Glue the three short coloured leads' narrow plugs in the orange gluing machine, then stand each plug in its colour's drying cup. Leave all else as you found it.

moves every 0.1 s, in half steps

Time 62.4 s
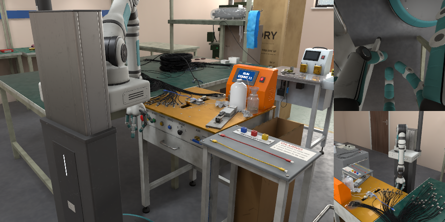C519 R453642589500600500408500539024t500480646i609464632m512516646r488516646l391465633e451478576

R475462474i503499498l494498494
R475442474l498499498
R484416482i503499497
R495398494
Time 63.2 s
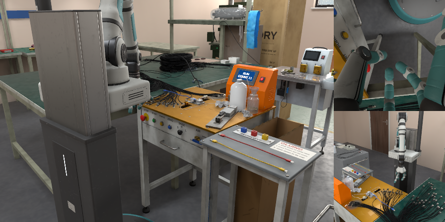C519 R455609590500600501409500540026t500479647i613463629m512517646r487517646l388464630e448454547

R586446571498512500500
R597460576500516500500
R600472574500520498500
R600478572497520494500
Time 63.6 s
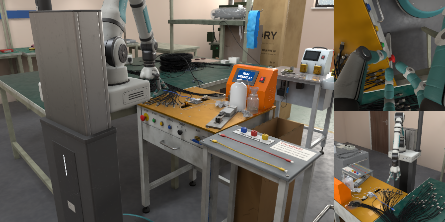C519 R474599606500600500414500550026t500479647i613463629m512517646r487517646l389464631e455455548

R594486569493522487500
R587490565490522481500
R581494562488520477500
R575498561483518474500
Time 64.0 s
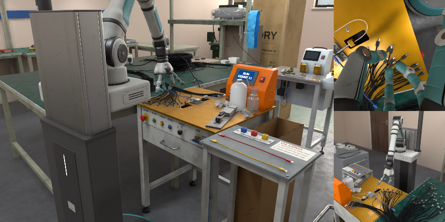C519 R493597621511599491423514563026t500479647i613463629m512517646r487517646l389464631e461463558

R571502559481518470500
R569504559481516468500
R564506556483514472500
R558510550483512476500
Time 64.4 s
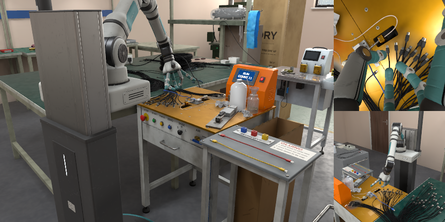C519 R509598633529592475437538568026t500479647i613463629m512517646r487517646l389464631e464478572

R551514543486508479500
R546518537488504483500
R540520532491502487500
R535524530491500489500
